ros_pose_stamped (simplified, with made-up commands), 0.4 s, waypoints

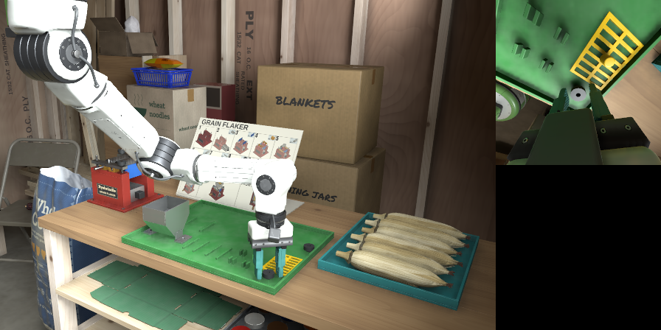R 585 -361 24, 0 0 -100, 70 -71 0, 41. Base. Camera -237 -798 544, 82 50 -27, 52 -85 2
pose: {position: {x: 0.5854, y: -0.3608, z: 0.0235}, orientation: {x: -0.925, y: -0.379, z: 0.000, w: 0.000}}
gripper: {position: 0.0408}
base: {forward: 0.0000, left: 0.0000, turn_left: 0.000}

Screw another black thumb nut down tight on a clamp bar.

pose: {position: {x: 0.5855, y: -0.3603, z: 0.0238}, orientation: {x: -0.928, y: -0.373, z: 0.000, w: 0.001}}
gripper: {position: 0.0008}
base: {forward: 0.0004, left: 0.0000, turn_left: 0.000}
